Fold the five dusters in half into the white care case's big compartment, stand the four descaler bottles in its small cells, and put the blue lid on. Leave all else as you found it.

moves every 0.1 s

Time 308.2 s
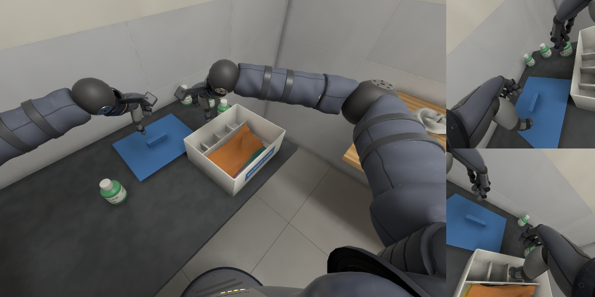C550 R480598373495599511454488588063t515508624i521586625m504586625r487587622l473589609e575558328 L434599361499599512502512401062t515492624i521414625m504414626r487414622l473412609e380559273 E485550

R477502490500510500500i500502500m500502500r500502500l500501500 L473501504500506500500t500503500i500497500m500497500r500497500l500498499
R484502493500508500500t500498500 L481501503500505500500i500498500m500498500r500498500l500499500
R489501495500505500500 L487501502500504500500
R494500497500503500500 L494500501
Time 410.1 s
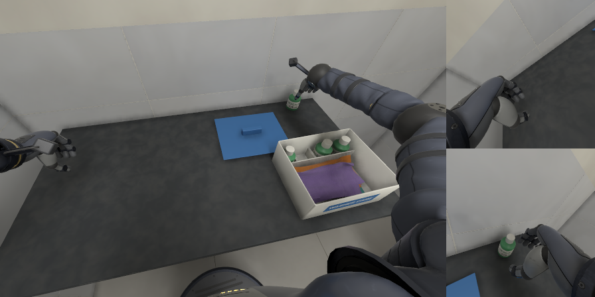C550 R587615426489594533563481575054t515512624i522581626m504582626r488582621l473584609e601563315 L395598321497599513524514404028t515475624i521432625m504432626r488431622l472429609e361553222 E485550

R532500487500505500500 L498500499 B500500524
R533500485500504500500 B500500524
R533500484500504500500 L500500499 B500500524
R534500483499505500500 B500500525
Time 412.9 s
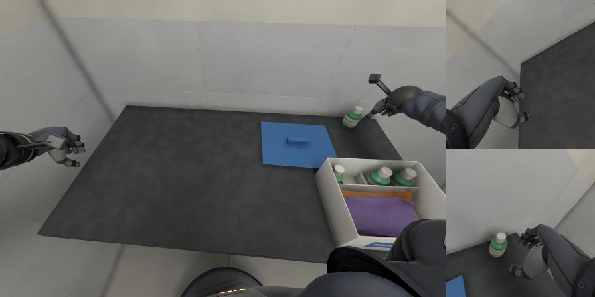C550 R647615392500594535583481552054t515512624i522581626m504582626r488582621l473584609e627556283 L399599325497599513520514403028t515475624i521432625m504432626r488431622l472429609e361554227 E485550

R504500518
R506501524
R507503530
R509504534
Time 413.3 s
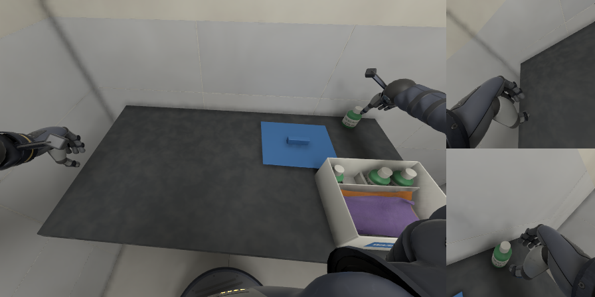C550 R650616403500594535583481552054t515512624i522581626m504582626r488582621l473584609e622559292 L399599325497599513520514403028t515475624i521432625m504432626r488431622l472429609e361554227 E485550

R507506532
R506507527
R504506519
R503504513
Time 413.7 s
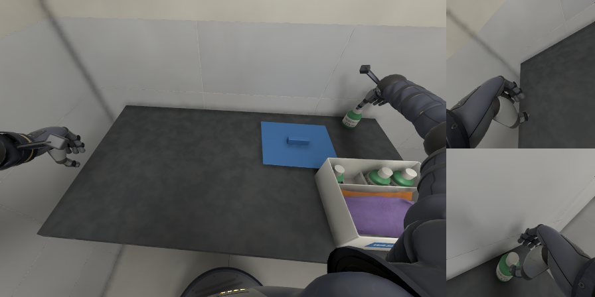C550 R652619413500594534583481552054t515512624i522581626m504582626r488582621l473584609e611564306 L399599325497599513520513403028t515475624i521432625m504432626r488431622l472429609e361554227 E485550

R502502507
hold
hold
hold
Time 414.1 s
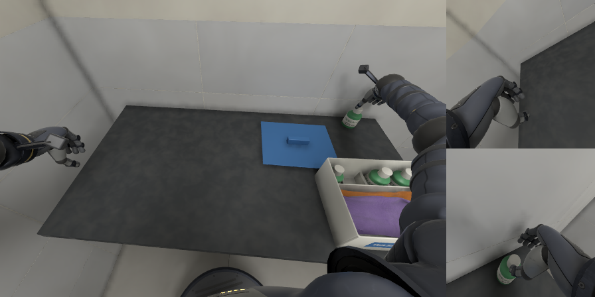C550 R652619414500594535583481552054t515512624i522581626m504582626r488582621l473584609e608565309 L399599325497599513520514403028t515475624i521432625m504432626r488431622l472429609e361554227 E485550

R500504499500501500500
R499508499
R499512500
R499514500t500502500i499500500m500499500r500498500l500498500
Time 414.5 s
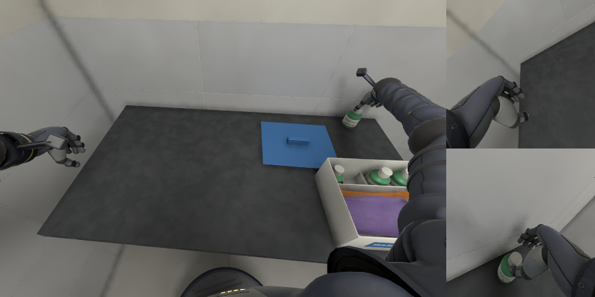C550 R652623414500594535584481551054t515512624i521581626m504582626r488582621l473583609e607566309 L399599325497599513520513403028t515475624i521432625m504432626r488431622l472429609e361554227 E485550

R499514500t500506500i499497500m500498500
R500511500t500504500m500496500r500497500l500497500
R501508499t500504500m500498500r500497500
R500506500t501511499i500494499m500496499
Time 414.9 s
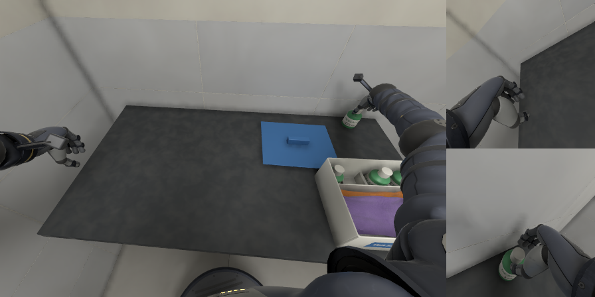C550 R652627414500594535584481551046t515517624i521578626m504579626r488579621l472580609e605569310 L399599325497599513520513403028t515475624i521432625m504432626r488431622l472429609e361554227 E485550

Rt500499500i500499500m500499500
R499501500t500497500m500499500
hold
Rt500499500i500499500m500498500r500498500l500498500
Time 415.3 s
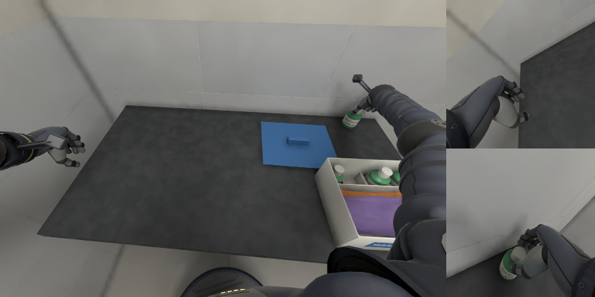C550 R652628414500594535584481551045t515517624i521577626m504577625r488578621l472580609e604569311 L399599325497599513520513403028t515475624i521432625m504432626r488431622l472429609e361554227 E485550

Rt500501500
R500500500t500505500i500494500m500495500r500495500l500494500
Rm500495500l500494500
Rt500504500i500494500m500495500r500496500l500494500
Rt500504500i500494500m500495500r500496500l500495500
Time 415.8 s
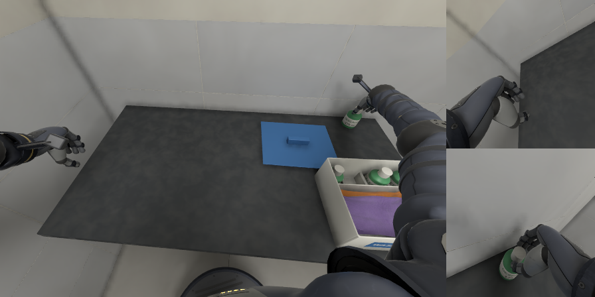C550 R652628414500594535584481551035t515521624i521571626m504571625r488573621l472573609e604569311 L399599325497599513520513403028t515475624i521432625m504432626r488431622l472429609e361554227 E485550

Rt500504500i500494500m500495500r500496500l500495500
Rt500499500i500494500m500495500r500496500l500495500
Ri500494500m500495500r500496500l500495500
Ri500499500m500495500r500496500l500495500
